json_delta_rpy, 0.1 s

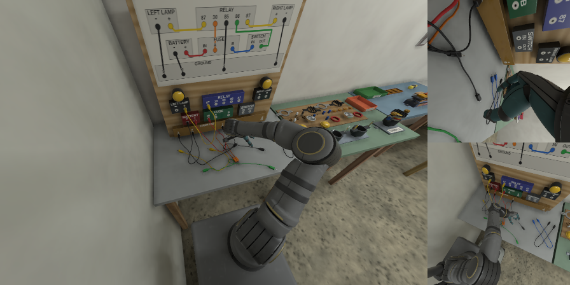R 466 -193 103, -32 -50 -80, 84 -54 0, 30, tips 12 10 105, 12 69 105, 5 36 62. Base. Head -15 48. Camera 16 138 669, 65 -17 -74, -26 -97 0

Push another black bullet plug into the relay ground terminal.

{"arm": {"position": {"x": -1.0, "y": -12.1, "z": -11.8}, "rotation": {"roll": -1.3, "pitch": 0.8, "yaw": 1.0}}}
